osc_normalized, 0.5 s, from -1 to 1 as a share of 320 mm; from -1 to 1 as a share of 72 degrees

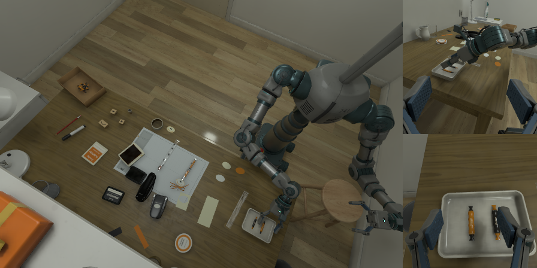R 653 21 65, 78 -1 -63, -2 -100 -1, 73. L 474 283 216, 33 -94 -10, -94 -34 6, 96. Base. Camera 815 -335 1099, -38 -12 -92, -45 89 8

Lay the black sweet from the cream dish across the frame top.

[0.015, -0.001, -0.114, -0.002, 0.003, -0.003, 0.45, 0.000, 0.000, 0.000, 0.000, 0.000, 0.000, -1.00, 0.000, 0.000, 0.000]
